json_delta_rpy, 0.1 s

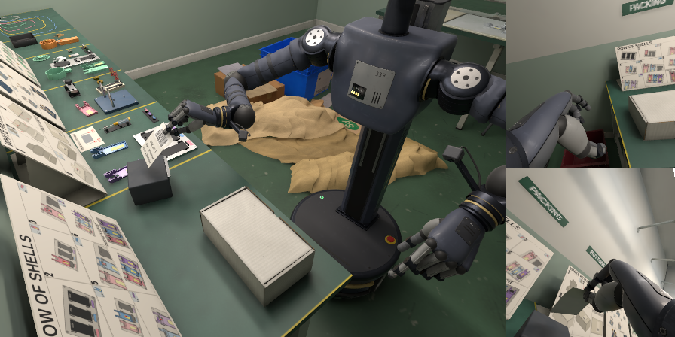R 642 -298 192, 81 -40 -43, 39 -18 90, 0, tips 16 41 123, 19 51 125, 7 44 63, -10 42 57, -21 40 52. L 559 331 173, 33 -43 -84, -94 -18 -28, 48, tips 15 -3 125, 15 -90 125, 6 -44 74, -10 -41 66, -22 -40 59. Base. Camera 962 373 670, -52 -54 -66, -71 70 -2

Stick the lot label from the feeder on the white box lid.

{"right": {"position": {"x": -0.4, "y": 1.2, "z": 0.9}}, "left": {"position": {"x": 0.8, "y": -1.3, "z": -0.3}, "grip": 0.48, "thumb": {"thumb_x": 0.3, "thumb_y": -1.4, "thumb_z": 0.0}, "index": {"index_x": 0.0, "index_y": 4.0, "index_z": 0.0}}}
